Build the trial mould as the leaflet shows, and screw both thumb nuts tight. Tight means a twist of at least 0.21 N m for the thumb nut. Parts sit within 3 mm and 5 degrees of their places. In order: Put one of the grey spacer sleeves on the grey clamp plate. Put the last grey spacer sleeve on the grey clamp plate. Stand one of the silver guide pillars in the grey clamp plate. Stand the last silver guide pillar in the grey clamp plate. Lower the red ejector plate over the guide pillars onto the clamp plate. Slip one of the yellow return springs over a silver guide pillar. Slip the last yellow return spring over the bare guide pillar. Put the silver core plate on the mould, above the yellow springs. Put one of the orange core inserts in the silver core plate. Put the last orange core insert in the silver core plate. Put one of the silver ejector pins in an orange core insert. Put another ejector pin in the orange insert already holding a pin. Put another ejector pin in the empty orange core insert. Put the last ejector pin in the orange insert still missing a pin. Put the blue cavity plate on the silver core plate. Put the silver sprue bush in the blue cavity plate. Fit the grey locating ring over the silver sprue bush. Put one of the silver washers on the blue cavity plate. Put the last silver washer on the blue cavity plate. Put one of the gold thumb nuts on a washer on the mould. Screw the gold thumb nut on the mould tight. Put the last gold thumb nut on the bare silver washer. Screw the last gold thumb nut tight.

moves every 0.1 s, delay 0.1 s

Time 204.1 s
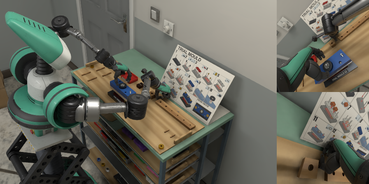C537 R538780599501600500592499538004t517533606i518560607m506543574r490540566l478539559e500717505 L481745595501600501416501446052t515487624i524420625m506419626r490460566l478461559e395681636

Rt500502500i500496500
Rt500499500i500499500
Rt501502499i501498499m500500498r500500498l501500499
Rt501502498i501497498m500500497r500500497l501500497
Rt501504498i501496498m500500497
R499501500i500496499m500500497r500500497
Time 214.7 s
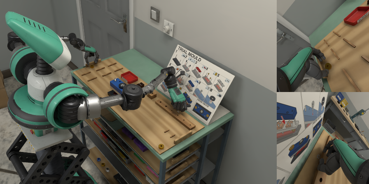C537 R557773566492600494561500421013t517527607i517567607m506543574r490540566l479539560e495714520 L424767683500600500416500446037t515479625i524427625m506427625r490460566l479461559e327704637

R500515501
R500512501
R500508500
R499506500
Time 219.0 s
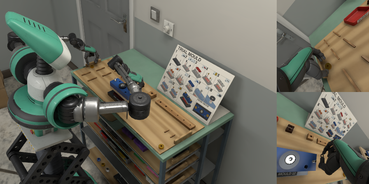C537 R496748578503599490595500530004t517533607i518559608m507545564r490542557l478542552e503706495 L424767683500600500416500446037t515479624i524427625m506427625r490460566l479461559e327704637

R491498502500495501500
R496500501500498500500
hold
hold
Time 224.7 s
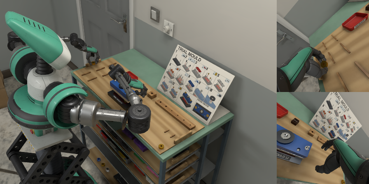C537 R500750562504600494586499551063t515509624i523586626m506587625r490540566l479539559e502707470 L428763674501600500419500442020t515471624i524436625m506437625r490458556l478459551e327704638

R525514452501489501500t500501500i500500499m500499500 L530484452499490500500
R525514452502490502500t500504499i500498499m500497499r500500499l500500499 L530484452499490501500e534485515
R524515451502490502500t499500500i500496500m500497500r501500500l500500501 L530484452500490500500
R524515450501489501500t500503500i500496500r501500500l500500501 L531484452500490500500
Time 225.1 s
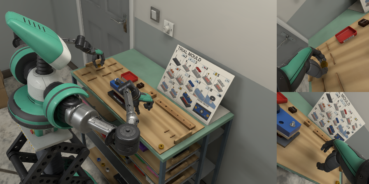C537 R509756543504600496577500563047t515517624i523579625m506579625r490540566l479539559e490706442 L440756655501600499428500431020t515471624i524436625m506437625r490458556l478459551e337700642

R525514450501489501500i500496500m500496500r500500501 L531485452500490500500
R525514451501490502500t500504500i500499500m500499500r499500500l500500499 L531484452500490501500
R525514451502490502500t500499500i500501500l500500499e466493477 L530484452500490501500e560479502
R524514452501489501500t500501500i500500501m500499500e471496482 L530484452500490500500e561477496
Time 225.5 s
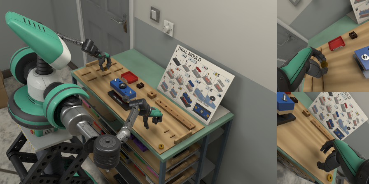C537 R519762523502600498567500574039t515520624i523574625m506574625r490540566l479539560e473702426 L453749635500600500438500421020t515471624i524436625m506437625r490458556l478459551e357693646

R524513453501489501500t500499500i500499500 L530485453500490500500t502489497r500499499
R520511460501491501500 L527488458500491500500
R515509471501493501500 L522493466499493500500
R508504485500496500500 L514496478499496500500
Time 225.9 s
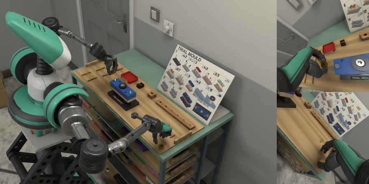C537 R528768504500600500556500583038t515520624i523574625m506573625r490540566l478539559e463700420 L465744616500600500450500413020t515471624i524436625m506437625r490457556l478458551e382686642

R502501495 L507498488499498500500
L502499496
L500500499
L500500500
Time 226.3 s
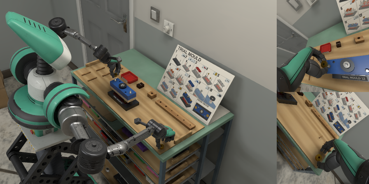C537 R530769500500600500553500585038t515520624i523573625m506573625r490540566l478539559e462700420 L469743610500600499454499411020t515471624i524436625m506437625r490457556l478458551e390685640

R500500500
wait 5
L500501499
L500503499500500499500
L499505498
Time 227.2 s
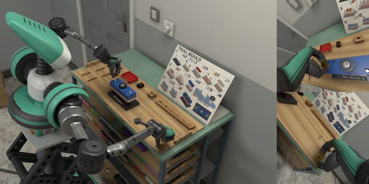C537 R530769500500600500553500585038t515520624i523573625m506573625r490540566l478539559e462700420 L469743610500600499454499411020t515471624i524436625m506437625r490457556l478458551e390685640

L499505499499500499500e499500501
L499505501e499499500
L499504502
L499504501
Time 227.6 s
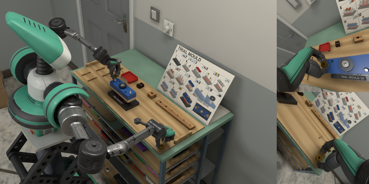C537 R530769500500600500553500585038t515520624i523573625m506573625r490540566l478539559e462700420 L469745609501600498454499411020t515471624i524436625m506437625r490457556l478458551e389685640

L500504500
L500505500
L500506500
L500505500
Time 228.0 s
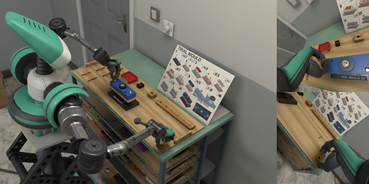C537 R530769500500600500553500585038t515520624i523573625m506573625r490540566l478539559e462700420 L469747610501600498454499411020t515471624i524436625m506437625r490457556l478458551e389686640

L500503500
hold
hold
Lt501494499i500503499m500503499
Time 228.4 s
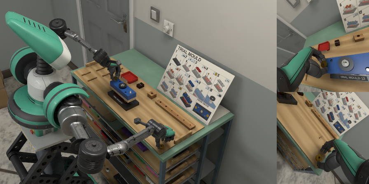C537 R530769500500600500553500585038t515520624i523573625m506573625r490540566l478539559e462700420 L469749610502600498454499411021t515472624i524435625m506437625r490457556l478458551e390687640

Lt500501500i500501500m500501500
Li500499500m500499500
Lt500502500i500498500m500498500
Lt500502500i500498500m500497500
Lt500503500i500497500m500497500
Li500497500m500497500
Lm500497500r500501502l500501502
Lr500501504l501503503
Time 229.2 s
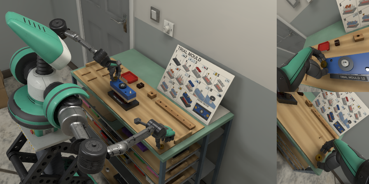C537 R530769500500600500553500585038t515520624i523573625m506573625r490540566l478539559e462700420 L469749610501600498454499411028t515475624i524432625m506433625r490457556l478458551e390687640

Lr500503505l500502505
Lm500499500r500501506l500501503
Ll500500502
L500499500501500500500r500499504l501500502
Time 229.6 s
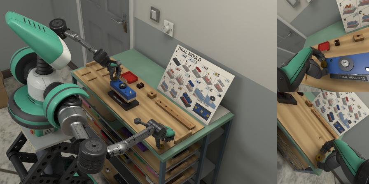C537 R530769500500600500553500585038t515520624i523573625m506573625r490540566l478539559e462700420 L469749610501600498454499411030t515476624i524431625m506431625r490460561l478461556e390687640

L500499501r500500502
L494499501501500501500r500500502l501500502
L483499501l500500502
L490499495
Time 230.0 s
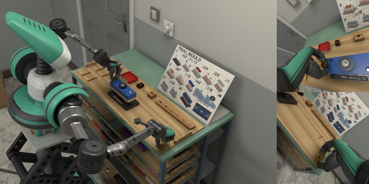C537 R530769500500600500553500585038t515520624i523573625m506573625r490540566l478539559e462700420 L468748610501600499454500411031t515476624i524431625m506430625r490459565l479461558e389687640

L515500486
L530500488500500500500
L527500502i499504499e517498492
L506500516
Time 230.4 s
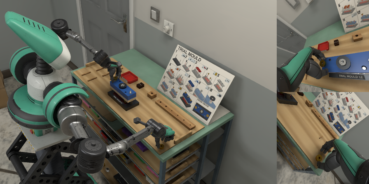C537 R530769500500600500553500585038t515520624i523573625m506573625r490540566l478539559e462700420 L471748607501600500454500411032t515476624i524430625m506428626r490459566l478461559e394687638

L478500523
L466500515i500499500
L471500499t494497499
L495500483t496496499
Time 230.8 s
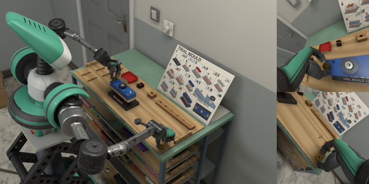C537 R531769500500600500553500585038t515520624i523573625m506573625r490540566l478539559e462700420 L467748613501600500454500411034t518480625i523431625m506430625r490459566l478461559e387687641

L523500476t499499500e532496487
L535500484e534495485
L528500501i501504500
L504500516t501500500
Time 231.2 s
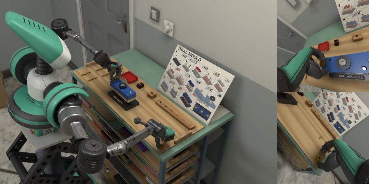C537 R530769500500600500553500585038t515520624i523573625m506573625r490540566l478539559e462700420 L469749608501600500454500411033t514476624i523428625m506428626r490459566l478461559e394686638

L477500524
L466499515
L472500499
L495500483t497496499
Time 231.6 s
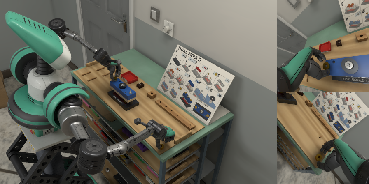C537 R530769500500600500553500585038t515520624i523573625m506573625r490540566l478539559e462700420 L467748613501600500454500411034t517480625i524431625m506430625r490459566l478461559e387687641

L523500476t499499500e532496487
L534500485e534496485
L527500501
L504500517
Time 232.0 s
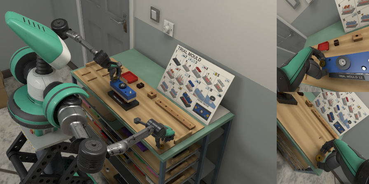C537 R530769500500600500553500585038t515520624i523573625m506573625r490540566l478539559e462700420 L471749607501600500454500411033t515476624i524430626m506428626r490459566l478461559e394686638

L478499524
L466500515
L472500498
L495500483t497496499e508495496
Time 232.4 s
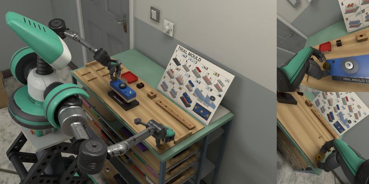C537 R530769500500600500553500585038t515520624i523573625m506573625r490540566l478539559e462700420 L467749613501600500454500411035t517480625i524430625m506430625r490459566l478461559e387687641

L523500476t500499500
L534500485
L527500501
L504500517
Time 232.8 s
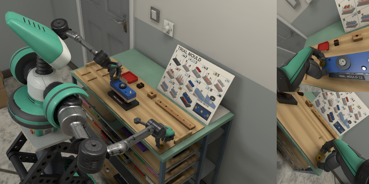C537 R530769500500600500553500585038t515520624i523573625m506573625r490540566l478539559e462700420 L471749607501600500454500411033t515476624i524430626m506428626r490459566l478461559e394686638

L477500524
L466500515e468500512
L472500498t494496499e481496506
L496500483
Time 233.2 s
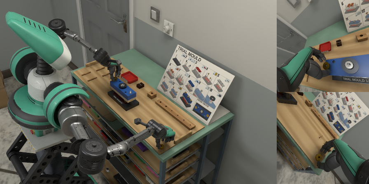C537 R530769500500600500553500585038t515520624i523573625m506573625r490540566l478539559e462700420 L466749613501600500454500411034t517480625i524430625m506430625r490459566l478461559e387687641

L523500476t499499500
L534501485
L527500501t501500500
L504499517
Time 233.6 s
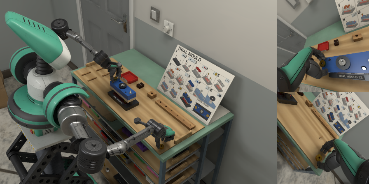C537 R530769500500600500553500585038t515520624i523573625m506573625r490540566l478539559e462700420 L471749607501600500454500411033t514476624i524430626m506428626r490459566l478461559e394687638

L477499524e470498512
L466500515e467497512
L472500498t494497499
L495500483t496496499
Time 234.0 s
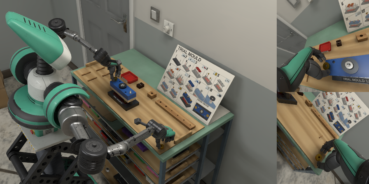C537 R530769500500600500553500585038t515520624i523573625m506573625r490540566l478539559e462700420 L467749613501600500454500411035t518480625i524430625m506430625r490459566l478461559e387686641

L523500476t499499500
L534501485
L527500501
L504499516
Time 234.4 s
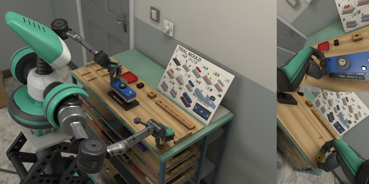C537 R530769500500600500553500585038t515520624i523573625m506573625r490540566l478539559e462700420 L471749607501600500454500411033t514476624i524430626m506428626r490459566l478461559e394687638

L477499524e470498512
L466500515e467498512
L472501499
L496500483
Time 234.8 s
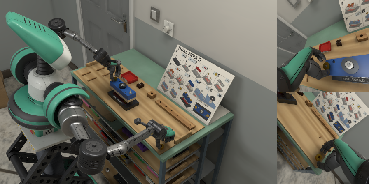C537 R530769500500600500553500585038t515520624i523573625m506573625r490540566l478539559e462700420 L466749613501600500454500411034t517480625i524430625m506430625r490459566l478461559e387687641

L523500476
L534500485
L527501501
L504500517e493500503
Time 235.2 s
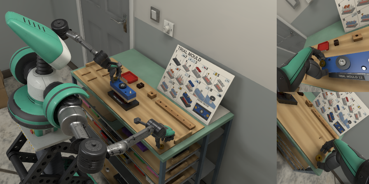C537 R530769500500600500553500585038t515520624i523573625m506573625r490540566l478539559e462700420 L469749608501600500454500411033t515477624i524428626m506428626r490459566l478461559e394687638

L477499524e470499512
L472499515e471497511
L489500498e494498502
L506500488t497495499
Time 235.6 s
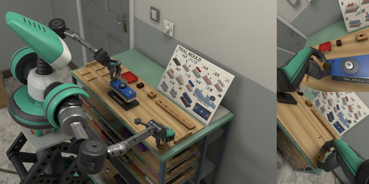C537 R530769500500600500553500585038t515520624i523573625m506573625r490540566l478539559e462700420 L467749613501600500454500411035t517480625i524430625m506430625r490459566l478461559e387687641

Lt500498500
L503501496
L499500500t501500500
hold
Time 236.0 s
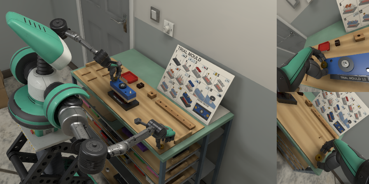C537 R531770500500600500553500585038t515520624i523573625m506573625r490540566l478539559e462700420 L469749610501600500454500411030t515476624i524430625m506430625r490459566l478461559e390686640

hold
hold
L489500500
L482500498
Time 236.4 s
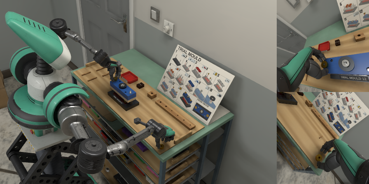C537 R530769500500600500553500585038t515520624i523573625m506573625r490540566l478539559e462700420 L469749610501600500454500411031t515476624i524430625m506430625r490459566l478461559e390686640

L500499491
L525500485i499502500
L531500494i499504499
L519500509
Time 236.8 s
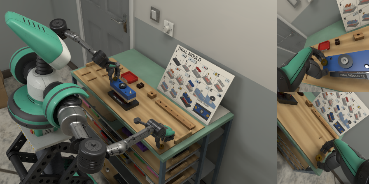C537 R530769500500600500553500585038t515520624i523573625m506573625r490540566l478539559e462700420 L469749608501600500454500411032t515476624i524428626m506429625r490459566l478461559e393687639

L492500521e481499508
L469500521i500499500e466499513
L467499506t498500500e474498509
L480500491t493495499
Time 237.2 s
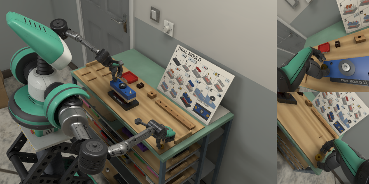C537 R531769500500600500553500585038t515520624i523573625m506573625r490540566l478539559e462700420 L469749612501600500454500411036t521481625i524431625m506430625r490459566l478461559e388687641

L509500479t498498500
L532500478
L534500492
L518500509i500503500
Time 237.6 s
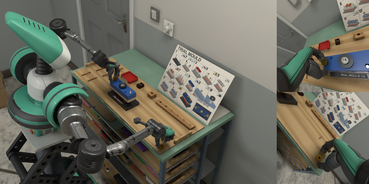C537 R530769500500600500553500585038t515520624i523573625m506573625r490540566l478539559e462700420 L469749608501600500454500411033t514476624i524428625m506428625r490459566l478461559e392687639

L490499522i500501500e481500508
L469499522e466499513
L467500507e473497509
L481501490t495494499e493498502
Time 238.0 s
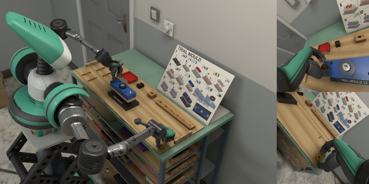C537 R531769500500600500553500585038t515520624i523573625m506573625r490540566l478539559e462700420 L469749613501600500454500411036t519481625i524430625m506430625r490459566l478461559e388687641

L510500478
L531500478t500499500
L533500492
L518500509
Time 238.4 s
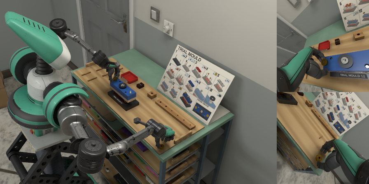C537 R530769500500600500553500585038t515520624i523573625m506573625r490540566l478539559e462700420 L469749608501600500454500411033t514476624i524428626m506428626r490459566l478461559e392687639

L490499522
L469499522e465500514
L468500507e472497510
L482500490t495495499
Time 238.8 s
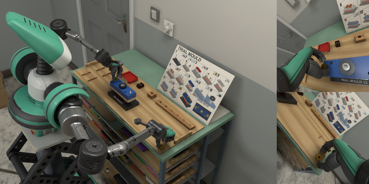C537 R531769500500600500553500585038t515520624i523573625m506573625r490540566l478539559e462700420 L468749613501600499454500411036t519481625i524430625m506430625r490459566l478461559e388687641

L510500478
L531501478
L533500493
L518500510
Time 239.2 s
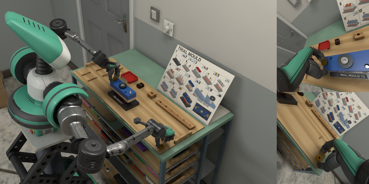C537 R530769500500600500553500585038t515520624i523573625m506573625r490540566l478539559e462700420 L469750608501600500454500411033t515476624i524428626m506428626r490459566l478461559e393687639

L490499522e481500508
L468499521e466499513
L467499506e472498510
L481500491e494498501
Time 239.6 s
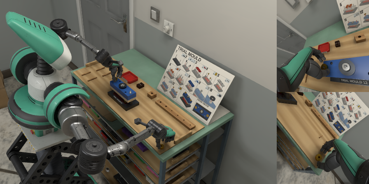C537 R531769500500600500553500585038t515520624i523573625m506573625r490540566l478539559e462700420 L469749613501600500454500411036t519481625i524430625m506430625r490459566l478461559e388687641

L510500479
L531501478
L533500492
L518500509
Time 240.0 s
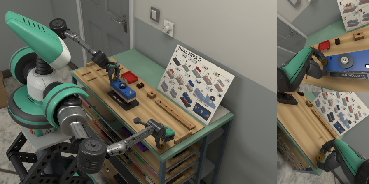C537 R530769500500600500553500585038t515520624i523573625m506573625r490540566l478539559e462700420 L469750608501600500454500411033t514476624i524428626m506428626r490459566l478461559e393687639

L490499522
L469499522e465500514
L468500507t498499500e472497510
L481501492t492495499
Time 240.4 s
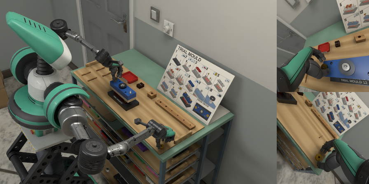C537 R531769500500600500553500585038t515520624i523573625m506573625r490540566l478539559e462700420 L469749612501600499454500411036t522481625i524430625m506430625r490459566l478461559e389687641

L509499479
L530500478
L532500492
L517500509
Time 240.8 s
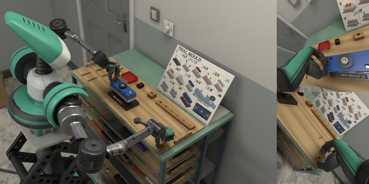C537 R530769500500600500553500585038t515520624i523573625m506573625r490540566l478539559e462700420 L469750608501600500454500411033t515476624i524429625m506428626r490459566l478461559e393687639

L490499521e481499508
L470499521e468498512
L479499507t499499500
L499500493t496494499
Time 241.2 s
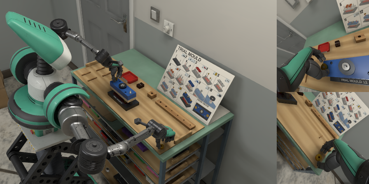C537 R531769500500600500553500585038t515520624i523573625m506573625r490540566l478539559e462700420 L469750612501600500454500411036t518481625i524430625m506430625r490459566l478461559e389687640

L509500488t500498500
L506500493
hold
hold
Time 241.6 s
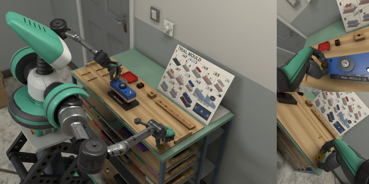C537 R531769500500600500553500585038t515520624i523573625m506573625r490540566l478539559e462700420 L469750610501600500454500411031t515476624i524430625m506430625r490459566l478461559e390687640

hold
hold
Lt500497500i500502500m500503500
L500500499t500495500i500505500m500505500
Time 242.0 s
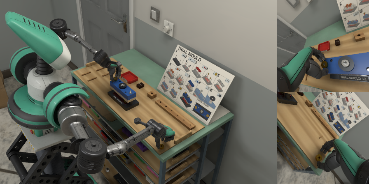C537 R530769500500600500553500585038t515520624i523573625m506573625r490540566l478539559e462700420 L469750610501600500454500411031t515476624i524430625m506430625r490459566l478461559e390687640

L499500499m500505500
Lt500501500i500505500m500505500
Lt500502500i500505500m500505500
Lt500498500i500501500m500501500
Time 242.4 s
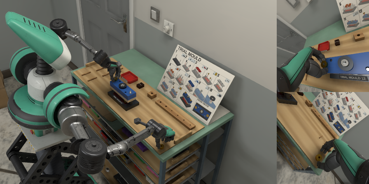C537 R530769500500600500553500585038t515520624i523573625m506573625r490540566l478539559e462700420 L469750610501600500454500411023t515473625i524435625m506435625r490459566l478461559e391687640

Lt501485496i499505498m500505497r500500499l501500499
Lt503472491i498511496m499510495r500500497l501500497
Lt504466486i498516494m499515493
Lr500500497
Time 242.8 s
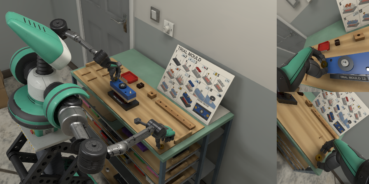C537 R530769500500600500553500585038t515520624i523573625m506573625r490540566l478539559e462700420 L469750610501600500454500411020t515471624i524436625m506437625r490459565l479461558e391687640

Li497517494m499516493r500500497l501499498
Lt504472489i497515495m499514494l501499498
Lt505470488i497516494m499515493r500500497l500499498
Lt505468487i498517494l500500498
